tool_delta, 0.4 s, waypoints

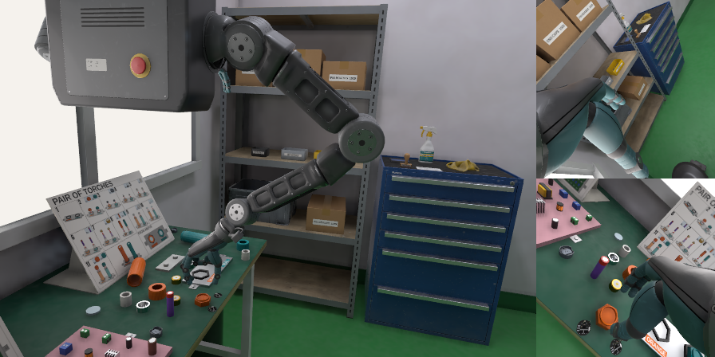R -157 493 877, 0 100 1, -100 0 5, 53, tips 15 13 124, 24 81 126, 7 81 125, -10 40 66. L -217 -23 1529, -1 100 0, -77 0 -64, 96, tips 15 12 123, 21 -106 124, 4 -106 125, -13 -107 122. Base. Camera 563, 1 22 97, 100 -4 0

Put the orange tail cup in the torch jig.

R502501552500500499499t500499500i500501500m500500500r500500500 L500500500 B500500500
